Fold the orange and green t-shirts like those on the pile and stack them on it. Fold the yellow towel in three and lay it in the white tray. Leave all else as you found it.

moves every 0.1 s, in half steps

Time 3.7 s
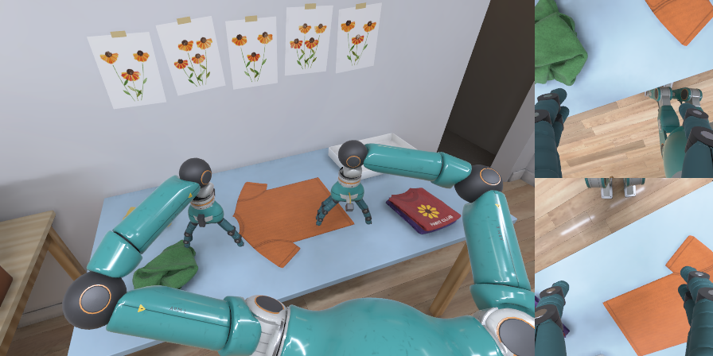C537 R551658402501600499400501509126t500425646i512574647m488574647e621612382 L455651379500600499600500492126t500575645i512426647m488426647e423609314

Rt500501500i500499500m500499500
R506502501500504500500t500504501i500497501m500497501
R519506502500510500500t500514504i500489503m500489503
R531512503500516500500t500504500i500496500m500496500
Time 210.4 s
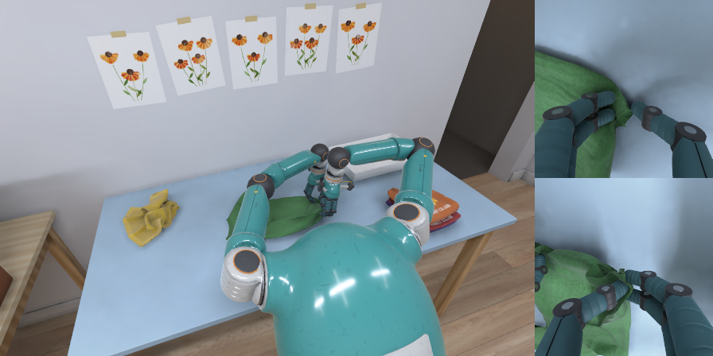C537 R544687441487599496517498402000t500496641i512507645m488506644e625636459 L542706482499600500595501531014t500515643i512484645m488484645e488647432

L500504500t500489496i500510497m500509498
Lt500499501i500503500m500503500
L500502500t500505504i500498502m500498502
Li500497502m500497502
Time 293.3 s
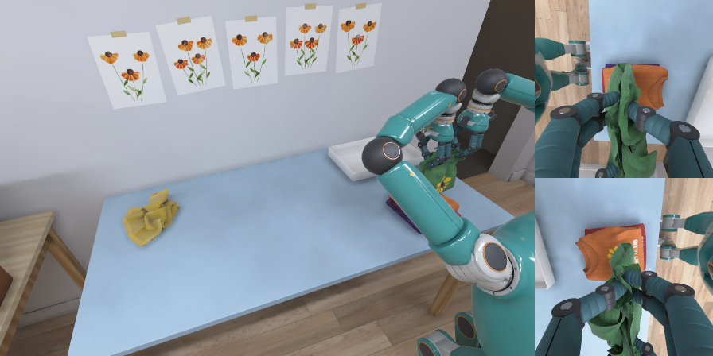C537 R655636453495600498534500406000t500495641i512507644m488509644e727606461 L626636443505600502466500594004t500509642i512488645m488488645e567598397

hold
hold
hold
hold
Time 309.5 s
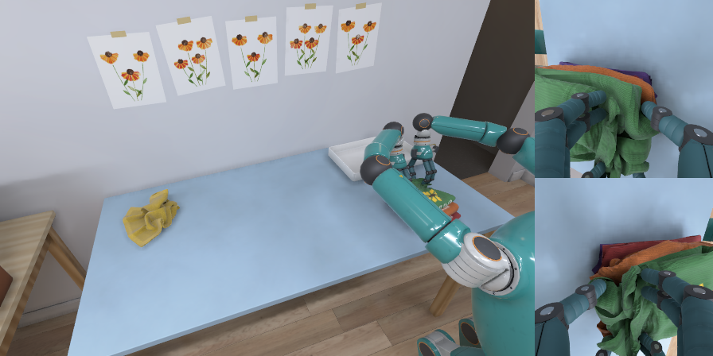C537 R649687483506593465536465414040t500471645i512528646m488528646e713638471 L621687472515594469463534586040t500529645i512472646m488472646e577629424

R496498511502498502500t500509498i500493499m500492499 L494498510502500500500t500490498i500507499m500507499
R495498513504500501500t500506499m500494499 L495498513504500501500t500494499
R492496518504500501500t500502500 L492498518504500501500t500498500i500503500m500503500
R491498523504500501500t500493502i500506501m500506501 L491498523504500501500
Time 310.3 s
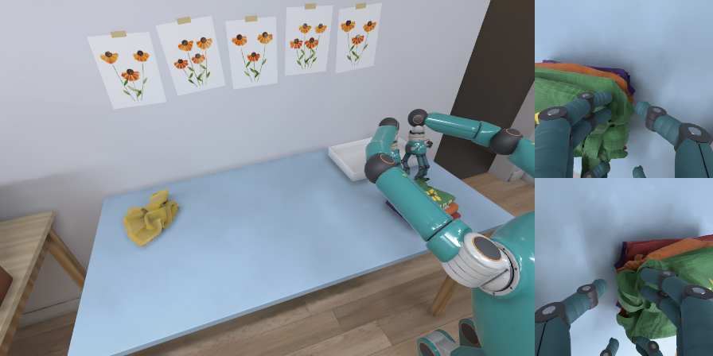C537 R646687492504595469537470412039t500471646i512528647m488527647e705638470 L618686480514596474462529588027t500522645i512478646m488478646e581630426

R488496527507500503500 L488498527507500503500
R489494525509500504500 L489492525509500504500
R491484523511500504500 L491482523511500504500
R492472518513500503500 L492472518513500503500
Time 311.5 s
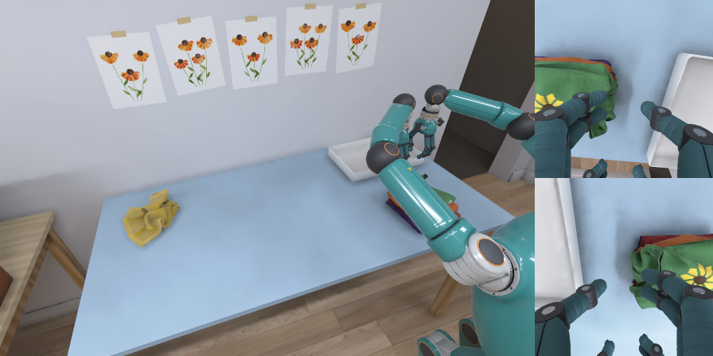C537 R644661495495600498539500408040t500471646i512528647m488527647e713622467 L616660484504600502461500592039t500529645i512472647m488472647e578614418

hold
hold
hold
hold
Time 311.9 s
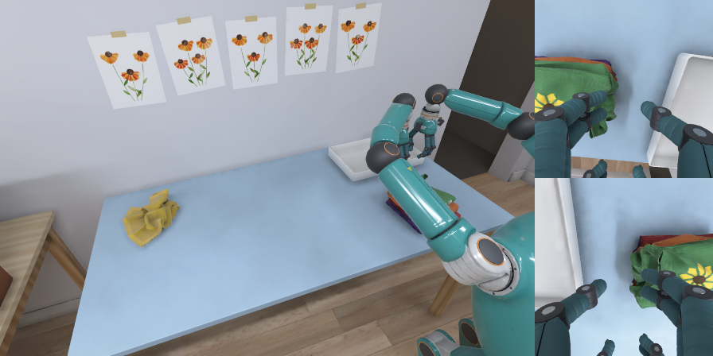C537 R644661496495600497539499408040t500471646i512528647m488527647e713622467 L616661484505600502461500592039t500529645i512472647m488472647e578614418

L500500500
Rt500501500i500499500
R503504493
R507508486502500498500m500499500
R512512479t500501500i500499500
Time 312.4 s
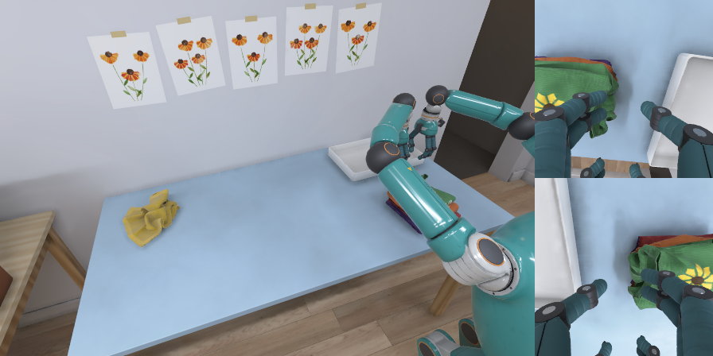C537 R645662494496600498539499408039t500472646i512527647m488527647e714622468 L616661484505600502461500592039t500529645i512472647m488472647e578614418

R514516472502500498500m500499500e528500504
R516518470502502498500t500505498i500497499m500497499e528500504
R514520470501502496500t500503500i500497500m500497500e523502503
R512524473501500496500t500507498i500495499m500495499e519502502
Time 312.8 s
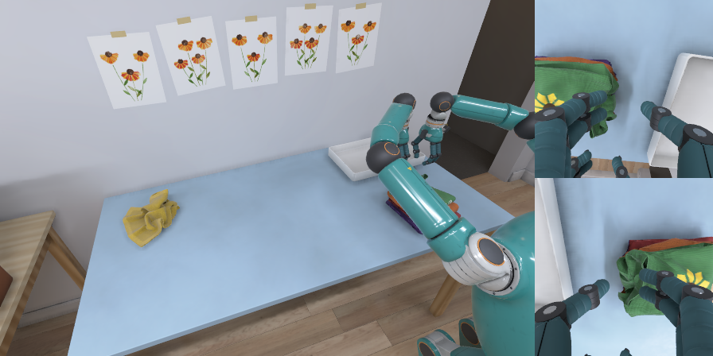C537 R648665488498600499538500408033t500475645i512525646m488525646e720622469 L616661484505600502461500592039t500529645i512472647m488472647e578614418

R511526475501500496500t500500501i500499501m500499501
R511528477
R510530479
R509534486t500499500
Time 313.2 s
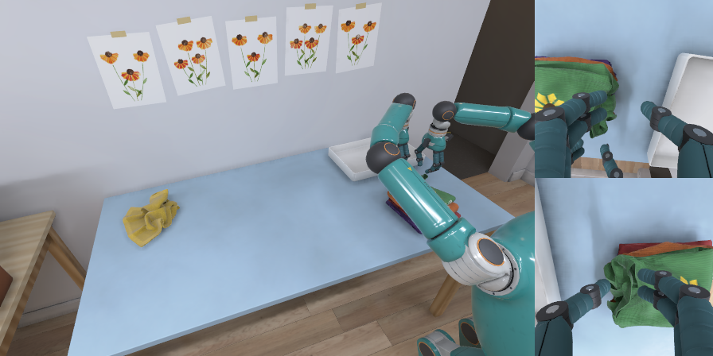C537 R650672483500600500538500408032t500475646i512524647m488524647e723624469 L616661484505600502461500592039t500529645i512472647m488472647e578614418

R506536490
R501538496
R500536498
R500530500
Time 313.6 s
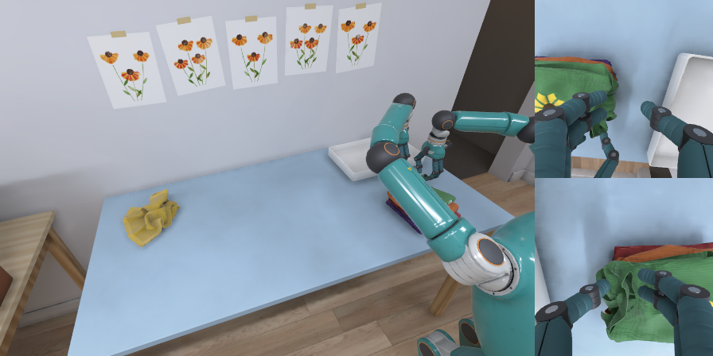C537 R651680481500600500538500408032t500475645i512524647m488524647e725628471 L616661484505600502461500592039t500529645i512472647m488472647e578614418

R500522500
hold
R500504500
hold
hold
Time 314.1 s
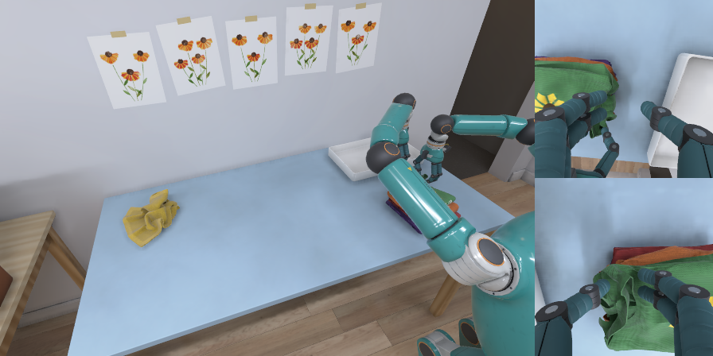C537 R651683481500600500538500408032t500475645i512524647m488524647e725630471 L616661484505600502461500592039t500529645i512472647m488472647e578614418

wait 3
R500502500t500505500i500494499m500494499
R502506500502498502500
R502508500t500505500i500494500m500494500
R502506500t500505500i500495500m500495500
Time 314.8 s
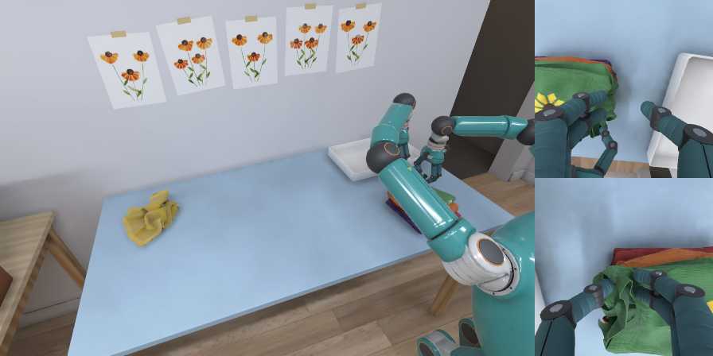C537 R651684481500600501539501408022t500480645i512519646m488519646e726630471 L616661484505600502461500592039t500529645i512472647m488472647e578614418

Rt500505500i500495500m500495500
Rt500505500i500495500m500495500
Rt500505500i500495500m500495500
Rt500505500i500495500m500495500
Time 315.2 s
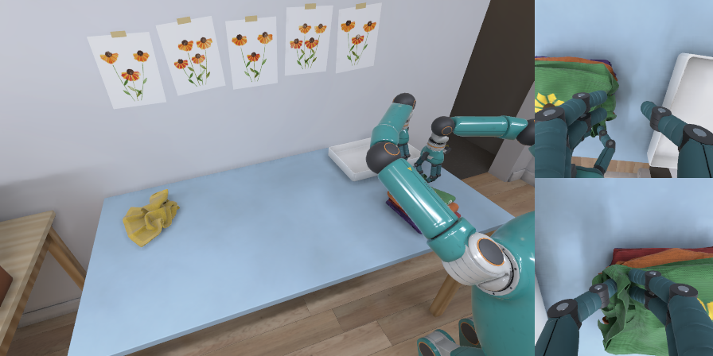C537 R652684481500600501539501408009t500486645i512513647m488513647e726630471 L616661484505600502461500592039t500529645i512472647m488472647e578614418

Rt500505500i500495500m500495500
Rt500505500i500495500m500495500
Rt500505500i500495500m500495500
R500500500498500498500t500505500i500495500m500495500
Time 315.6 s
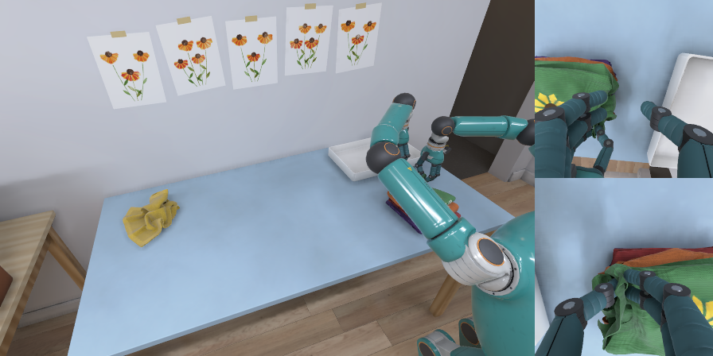C537 R652684481500600500539501408000t500492646i512507647m488508647e726630471 L616661484505600502461500592039t500529645i512472647m488472647e578614418

R495498507493500497500t500505500i500494500m500494500
R491498516487500495500t500506499i500494499m500493499
R490500521480500494500t500508496i500494497m500493497
R489502523478500493500t500522488i500483491m500483491
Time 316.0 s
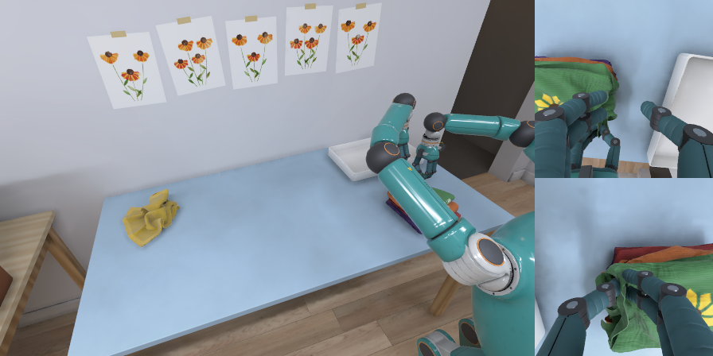C537 R650684484503599489539488409000t500493646i512506648m488505648e721632471 L616661484505600502461500592039t500529645i512472647m488472647e578614418

R489504525478500493500t500532479i500474485m500474485e454508496
R489508525480500492500t500535476i500471483m500472483
R489510525482500494500t500534476
R489514523485500495500
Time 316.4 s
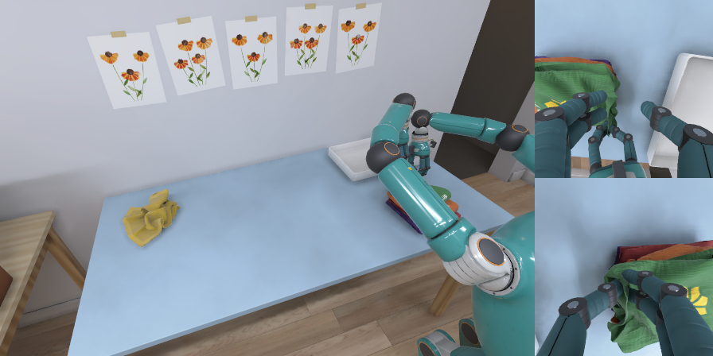C537 R648686489508596473538472412000t500494646i512506647m488503647e710635470 L616661484505600502461500592039t500529645i512472647m488472647e578614418

R490512519487500497500
R492510512491500496500
R497506507
R498502502500500500500
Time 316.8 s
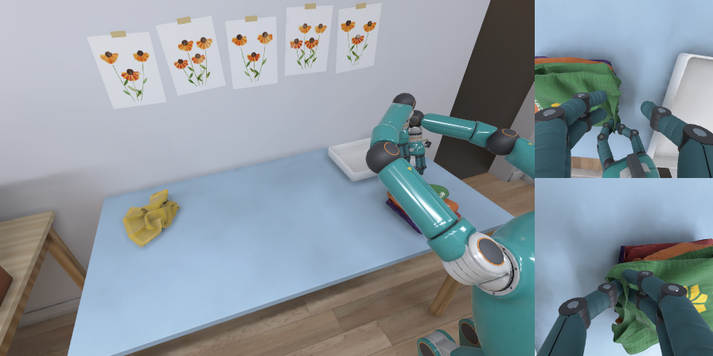C537 R646687492511594468537466413000t500494646i512506647m488503647e702637469 L616661484505600502461500592039t500529645i512472647m488472647e578614418

hold
hold
hold
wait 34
R502502498
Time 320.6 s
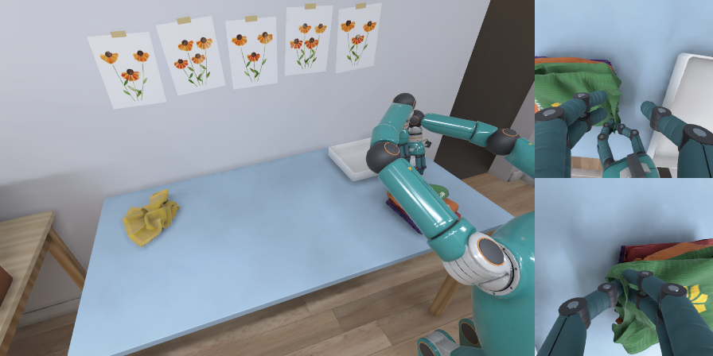C537 R646687492510594468537467413000t500494646i512506647m488503647e702637469 L616661484505600502461500592039t500529645i512472647m488472647e578614418

R503502495
R505502493498500498500
R506502490
R506502488498500498500
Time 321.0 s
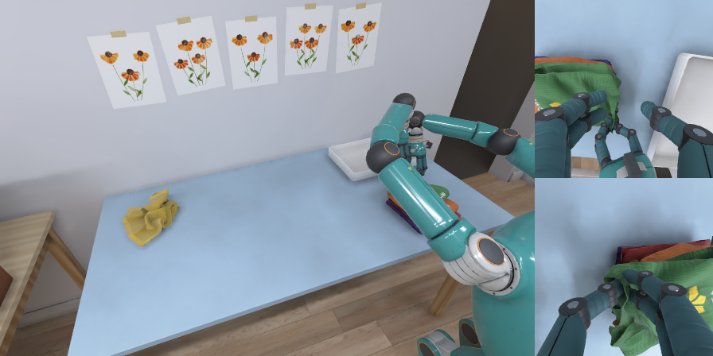C537 R647688490511594467537466414000t500494646i512506647m488503646e704638469 L616661484505600502461500592039t500529645i512472647m488472647e578614418

R508500488
R508502488498500500500
R506502488
R506502488498500498500
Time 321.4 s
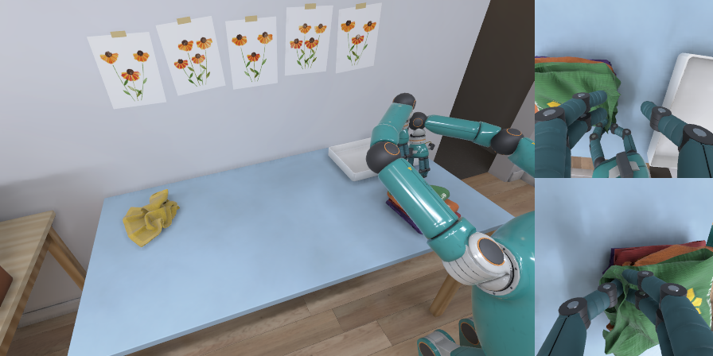C537 R649688487511593466537464414000t500494646i512506647m488503646e707638470 L616661484505600502461500592039t500529645i512472647m488472647e578614418

R506502488
R504502491498500498500
R503500493
hold
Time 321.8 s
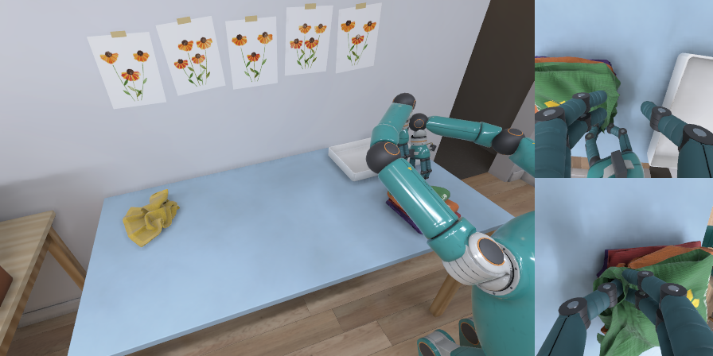C537 R650688485512593465537463415000t500494646i512506647m488503646e709638471 L616661484505600502461500592039t500529645i512472647m488472647e578614418

hold
hold
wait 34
R502500500498502500500t500532477i500473484m500476485
Rt500519487i500485491m500488492
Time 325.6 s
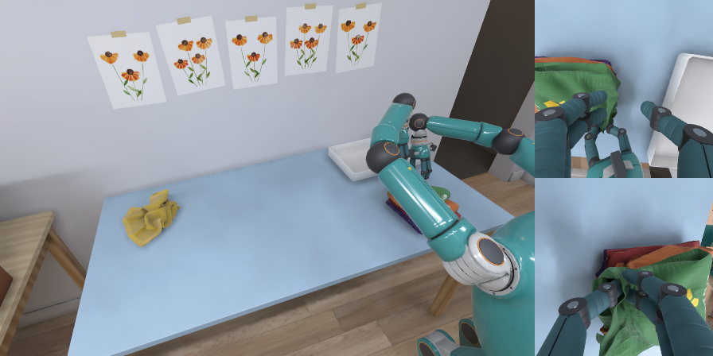C537 R650688485511593464536462415000t500494646i512506647m488502646e709638471 L616661484505600502461500592039t500529645i512472647m488472647e578614418

R500500500t500497497i500504498m500507499
R498498500t500484500i500515500m500518501
R498498502t500482501i500517501m500520502
R499496504i500513501m500515501
